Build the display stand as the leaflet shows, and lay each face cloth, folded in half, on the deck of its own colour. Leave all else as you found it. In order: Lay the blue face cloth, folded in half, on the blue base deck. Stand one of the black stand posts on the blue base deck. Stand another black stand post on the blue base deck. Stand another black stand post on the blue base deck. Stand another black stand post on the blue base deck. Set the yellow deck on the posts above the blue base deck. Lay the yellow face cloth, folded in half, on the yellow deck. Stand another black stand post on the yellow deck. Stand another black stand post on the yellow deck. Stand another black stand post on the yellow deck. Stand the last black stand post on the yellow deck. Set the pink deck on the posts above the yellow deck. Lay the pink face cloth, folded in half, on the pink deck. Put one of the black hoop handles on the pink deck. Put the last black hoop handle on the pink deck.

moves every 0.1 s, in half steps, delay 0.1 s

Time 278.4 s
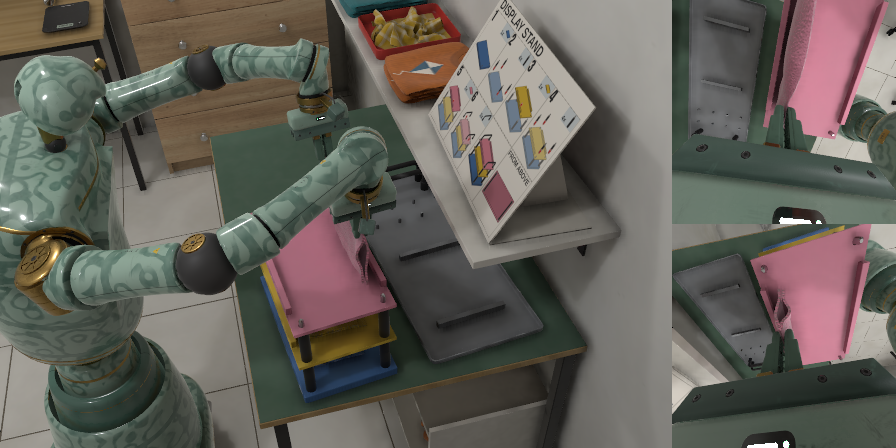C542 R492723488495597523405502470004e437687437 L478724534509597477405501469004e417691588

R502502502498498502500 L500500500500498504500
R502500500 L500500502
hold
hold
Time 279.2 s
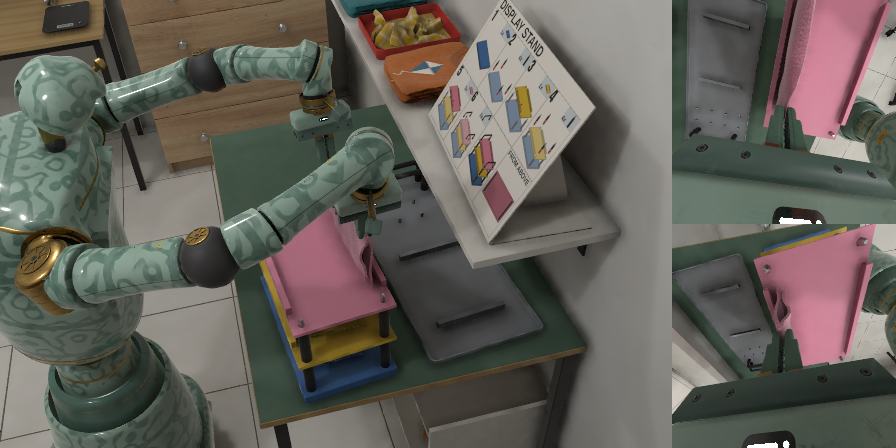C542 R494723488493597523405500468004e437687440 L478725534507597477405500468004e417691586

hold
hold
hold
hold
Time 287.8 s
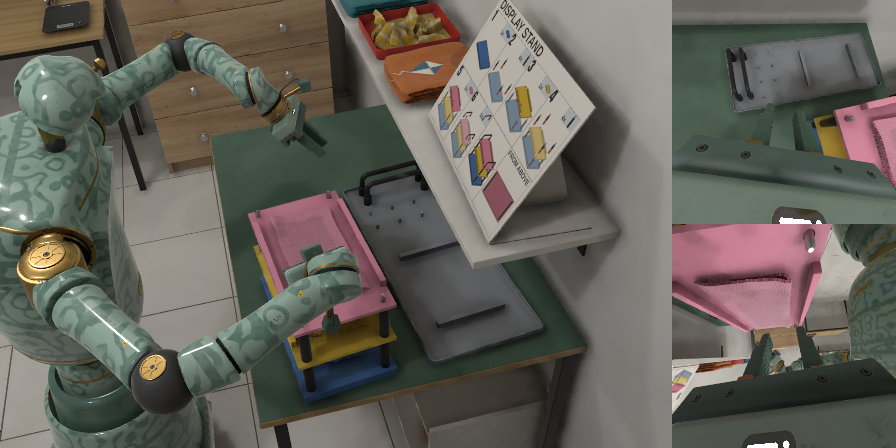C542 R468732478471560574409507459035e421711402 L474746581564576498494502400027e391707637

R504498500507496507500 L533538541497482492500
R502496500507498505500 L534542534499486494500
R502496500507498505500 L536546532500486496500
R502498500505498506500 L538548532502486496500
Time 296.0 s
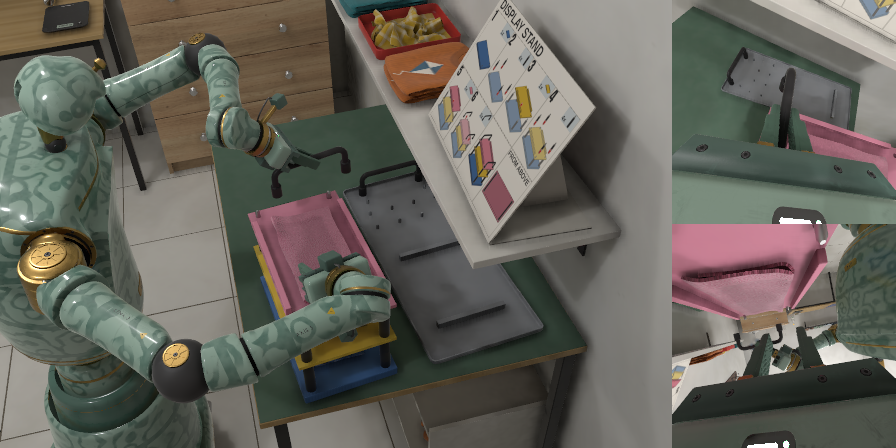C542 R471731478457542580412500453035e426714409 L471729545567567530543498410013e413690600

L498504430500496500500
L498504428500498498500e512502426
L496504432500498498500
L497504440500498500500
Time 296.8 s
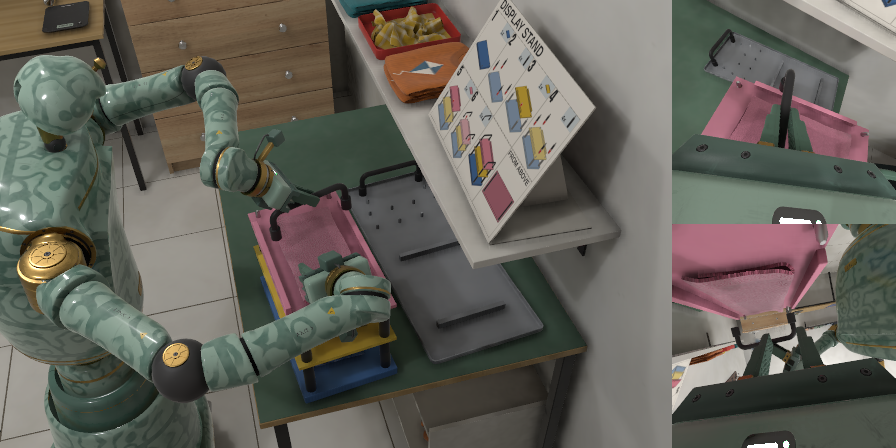C542 R471731478457542580412500453035e426713409 L470731519565568533548497412013e417689571

hold
L500498498
L498498500
hold
hold
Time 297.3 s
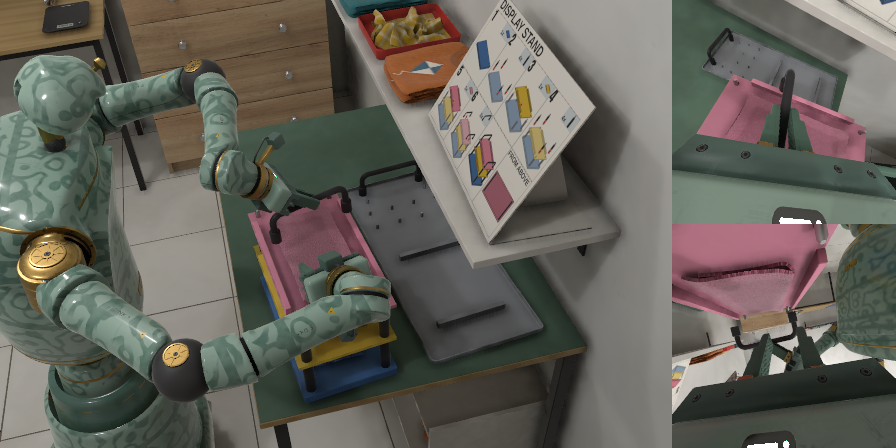C542 R471731478457542580412500453035e426713409 L470731518565568533547497412013e416689569

B503494495
B507484486
L501500494502498500500 B512473477
B515465471
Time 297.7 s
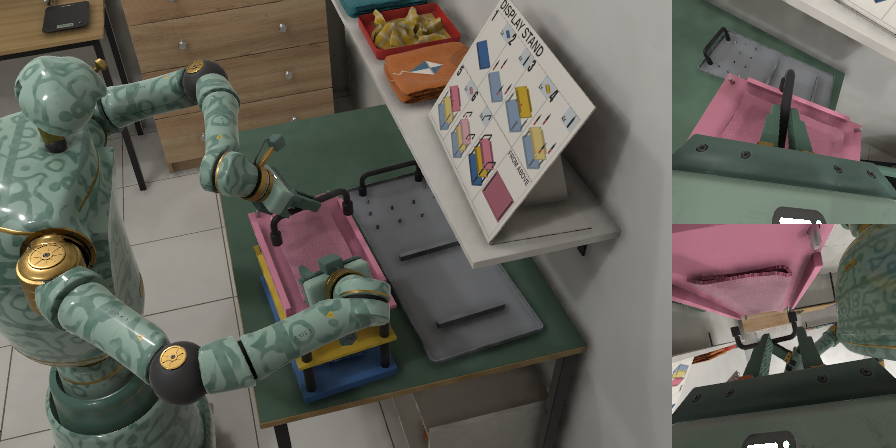C542 R471730474459543580411500454035e426713404 L472730513566568531545497411013e420689565

B517461467
B516461467
B515464470
B513471476
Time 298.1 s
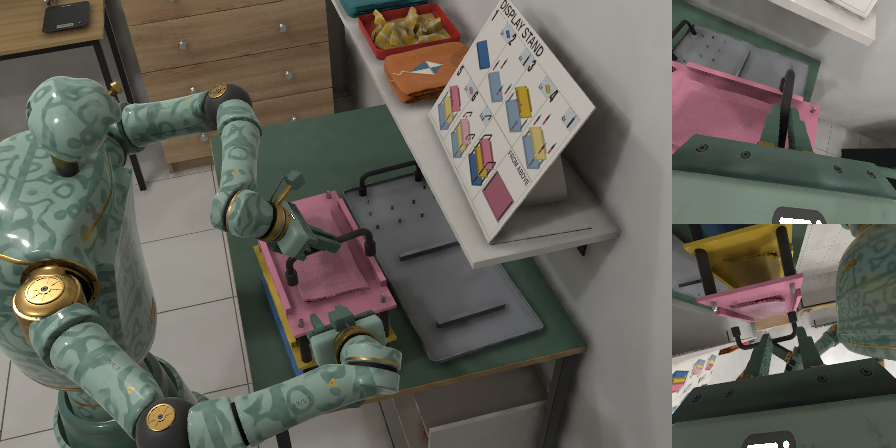C542 R477731444467542584407500463035e425713380 L482731483569568526538498407013e434688541

B509480483
B504492492
hold
hold
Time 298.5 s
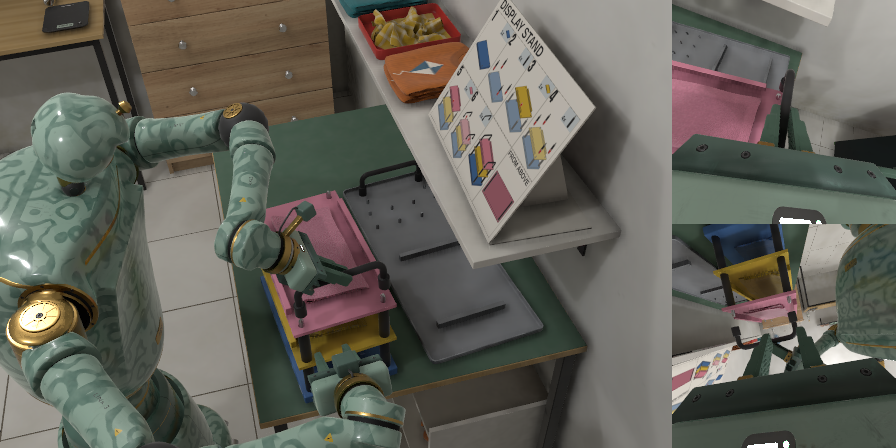C542 R479731428472542586405500469035e424713367 L486731466570568523533498405013e441688527

hold
hold
R500500498
hold
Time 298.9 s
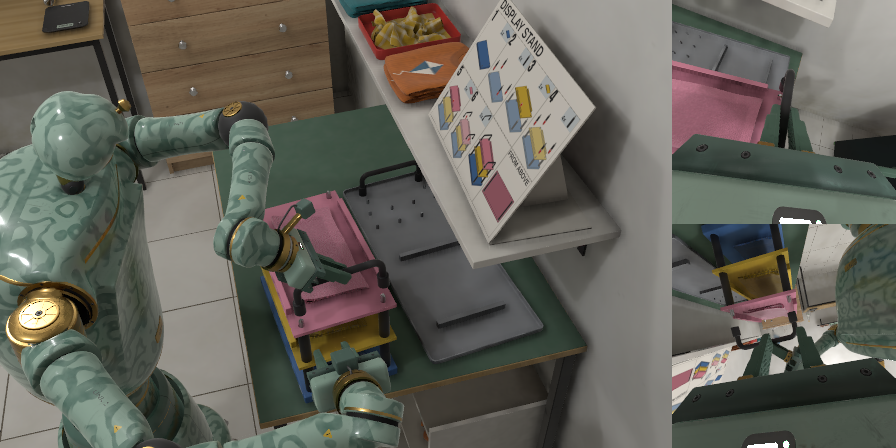C542 R479731429471542586405500468035e424713367 L485731467570568522532498405013e441688527

hold
hold
L498502500
L498506502
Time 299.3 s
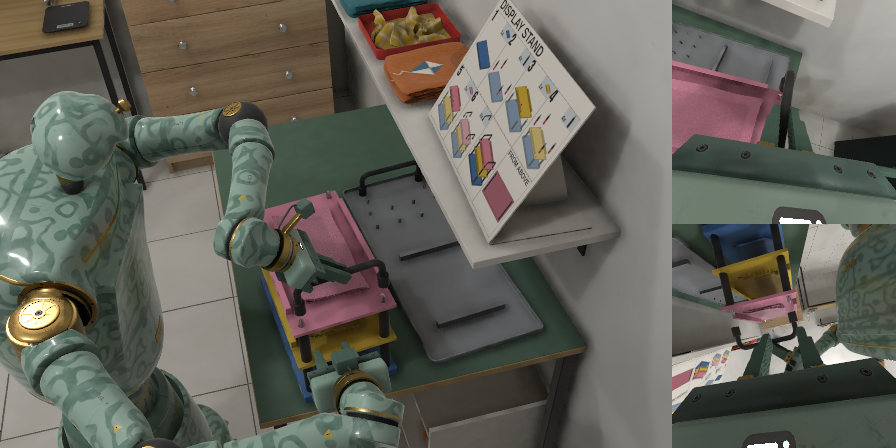C542 R479731429471542586405500468035e424713367 L485731467570568522533498405013e441688527

L500510502500500502500
L500512502
L498512502500500502500
L498512504500502502500
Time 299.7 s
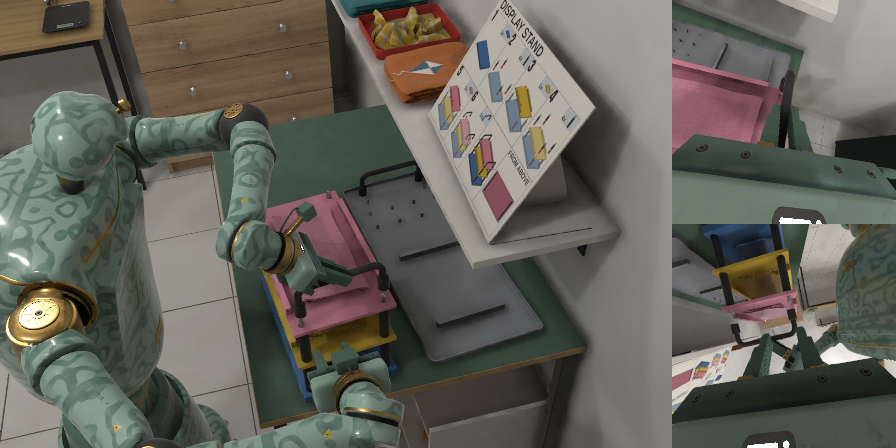C542 R479731429471542586405500468035e424713367 L485733468569568523533498405013e441690527

L498512504500502502500
L500510502500500502500
L500506500
L498504500500500502500
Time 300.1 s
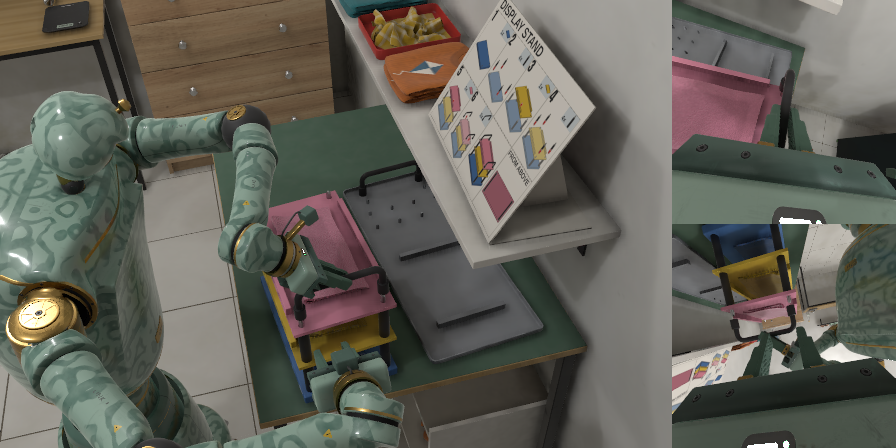C542 R479731429471542586405500468035e424713367 L485736468569569522532499405013e442691528

hold
hold
hold
L500500500
L500502502
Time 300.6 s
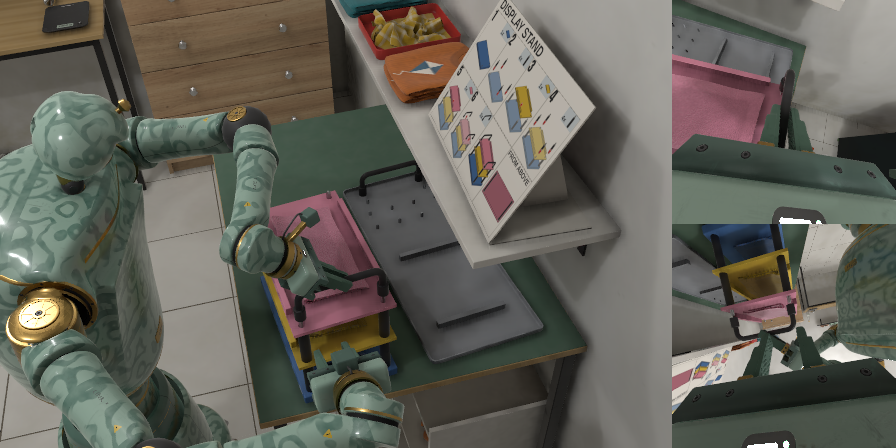C542 R479731429471542586405500468035e424713367 L485737468568570522532499405013e442692528

L498504502
L498504500502500500500
L498506500
L498506500
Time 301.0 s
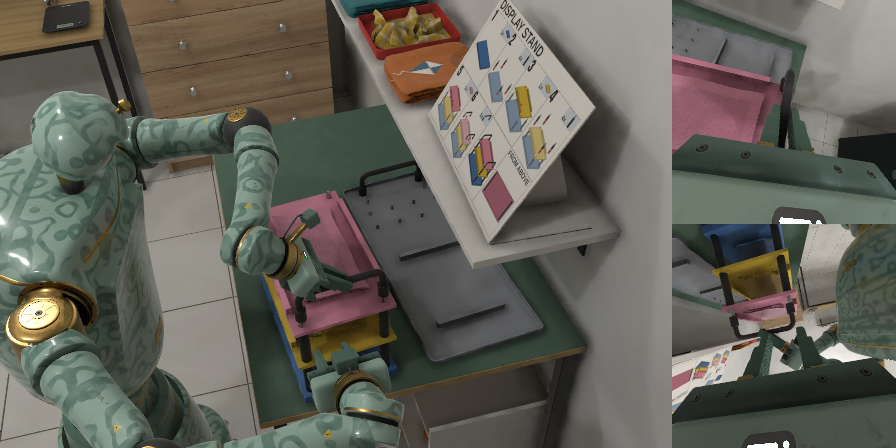C542 R479731429471542586405500468035e424713367 L485738468568570523532500405013e442692528

L498506500
L498506500
hold
L500502502
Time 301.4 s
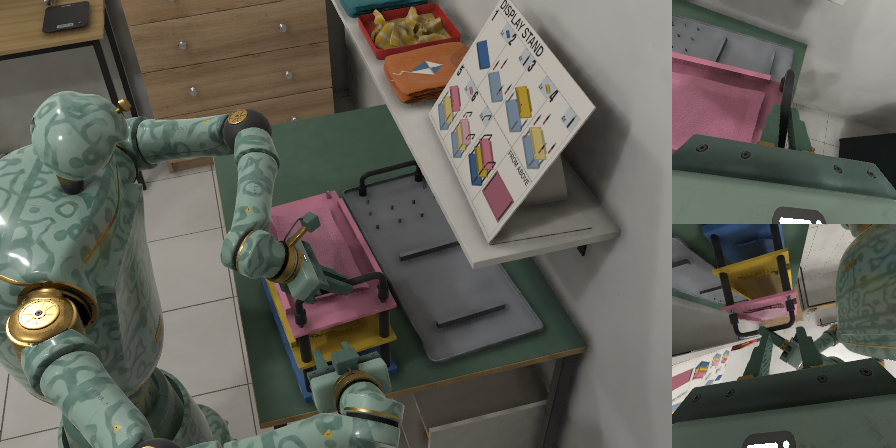C542 R479731429471542586405500468035e424713367 L485739468568570523532500405013e442693528

hold
hold
L498498500
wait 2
L498502500
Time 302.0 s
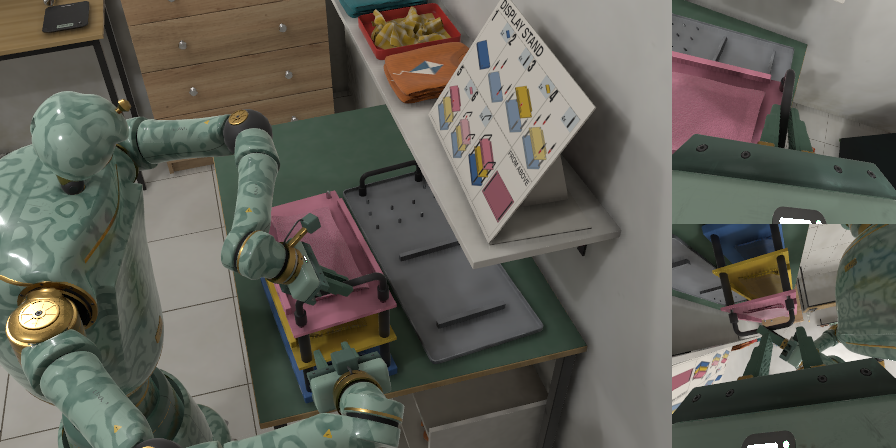C542 R479731429471542586405500468035e424713367 L485740468568570523532500405013e442693528

L500504500
L500506502
L498506502
L498506500
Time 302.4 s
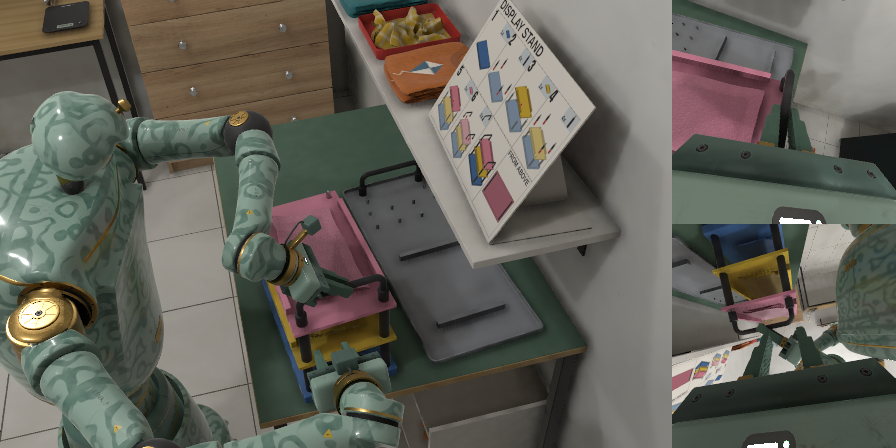C542 R479731429471542586405500468035e424713367 L485741468568570523532500405013e442694528

L500506500
L500506502
hold
hold
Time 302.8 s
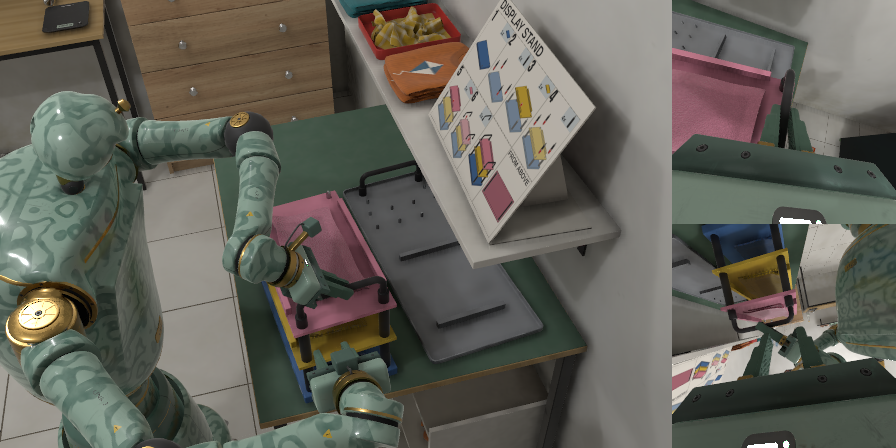C542 R479731429472542586405500468035e424713367 L485742468568570523532500405013e443695528

L500504500
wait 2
L500500502
L500498502500500500512
L500498500
hold
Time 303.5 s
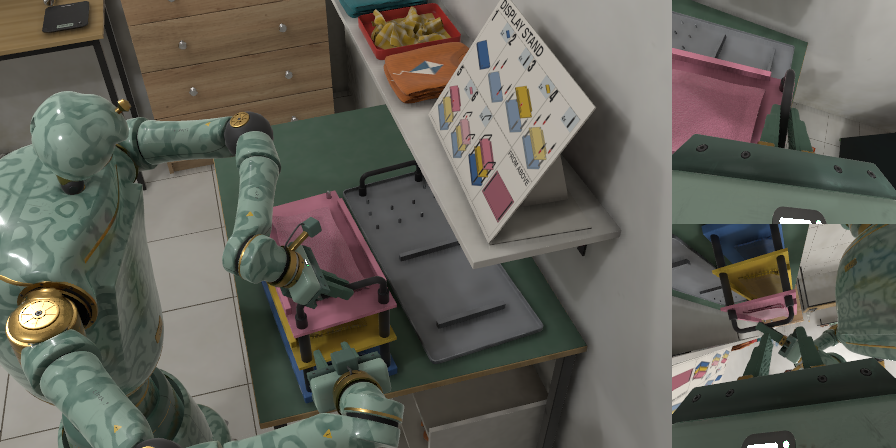C542 R479731429471542586405500468035e424714368 L486742468568570522532500405013e443695528

hold
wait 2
L496494500
L494486499
L492476499
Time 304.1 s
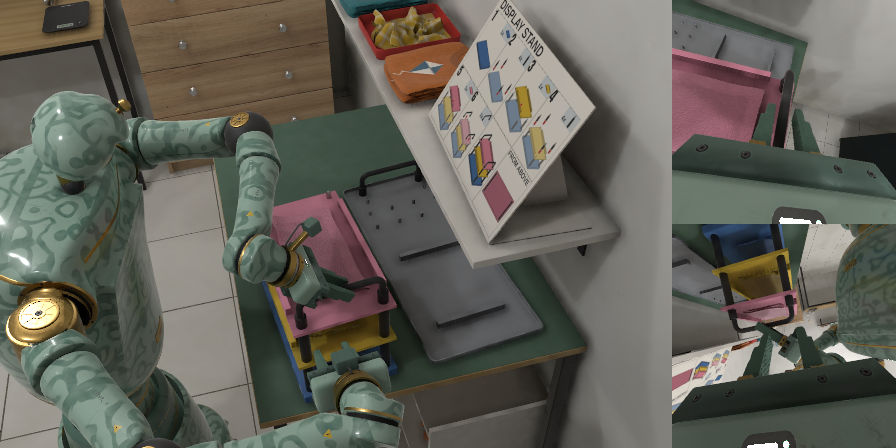C542 R479731429471542586405500468035e424713367 L485742468568570523532500405025e443694528

L490468497
L488464499
L487464506
L488472521
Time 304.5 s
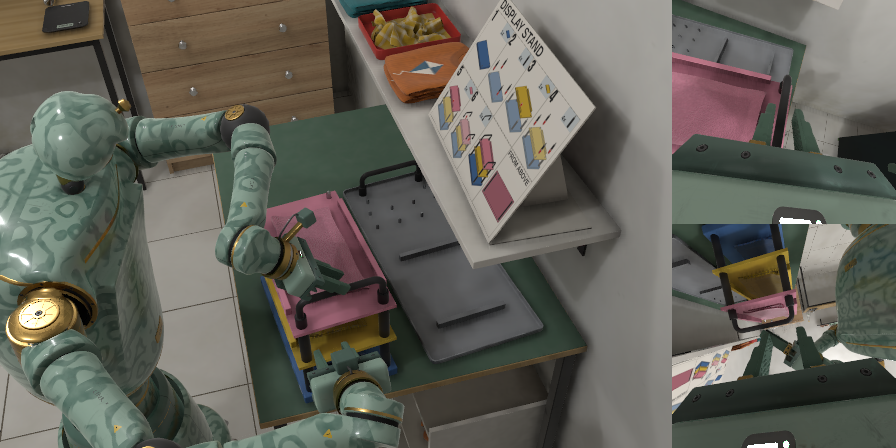C542 R479731429471542586405500468035e424713367 L483735468568570522532500405025e441690527

L488480540498500502500e505486542
L489486560498500504500
L490492574498500504500
L491496578498500504500
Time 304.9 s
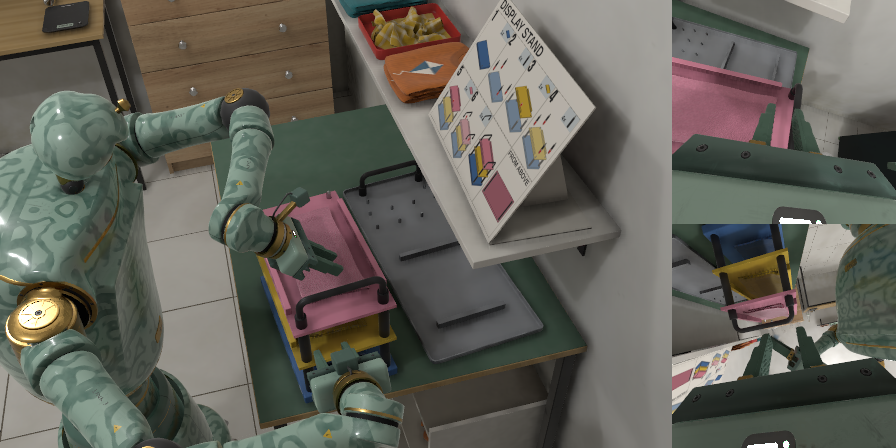C542 R479731429471542586405500468035e424713368 L481730476567571522531499405025e442685536

L491498580e501498578
L491496582500498504500
L491496582499498506500
L491496580499500506500
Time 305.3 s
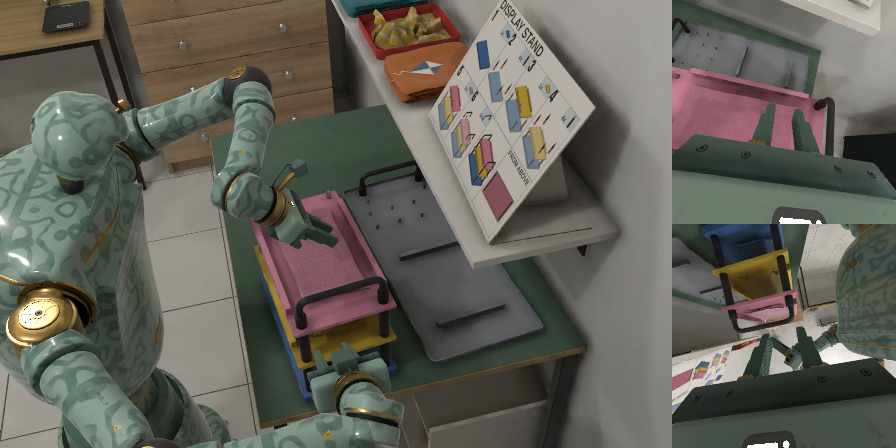C542 R479731429472542586405500468035e424713367 L479730491566573521531499405025e441684554

L491498580501500506503e485510580
L495502581501500506500
L499506583499498506500
L501510584499498506500
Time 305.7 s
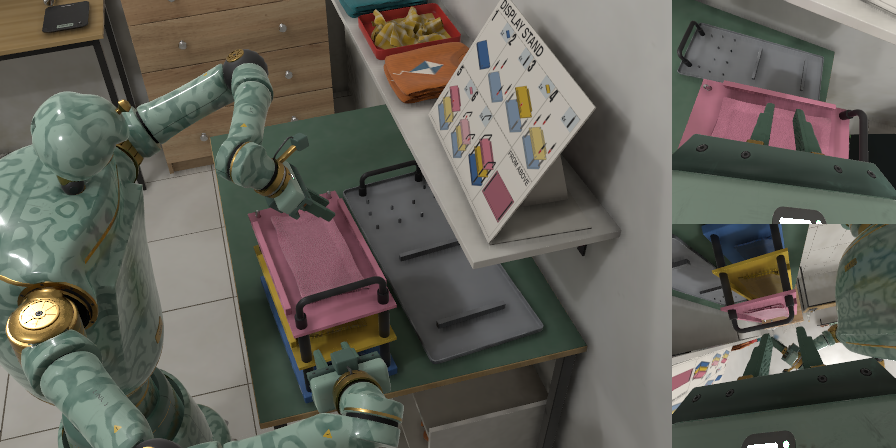C542 R479731429472542586405500468035e424714367 L478729511562576520531499405028e438686572

L503512584499500506500
L505514582499500506500e468540572
L505514582499498506500e464542571
L505512582499498506500
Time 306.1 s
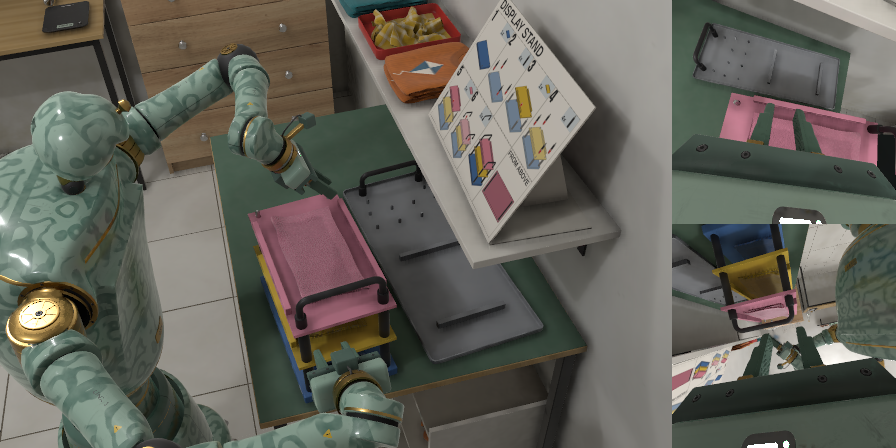C542 R479731429472542586405500468035e424713367 L478732530558579519531499405028e431693590

L505514582499500506500
L505514584499500506500
L503514584499500506500
L505514580499500506500
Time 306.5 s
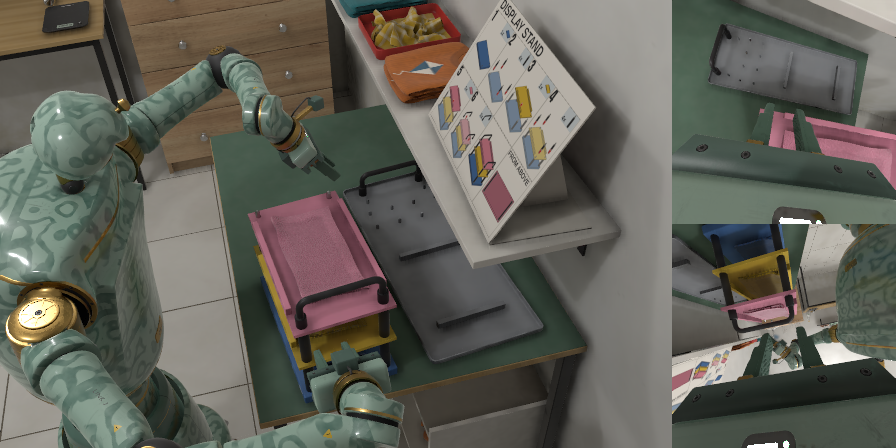C542 R479731429472542586405500468035e424713368 L480735548555582517531499405028e421701604

L507518580499498506500
L511524575498498504500
L512530573498500504500
L514532571498500504500
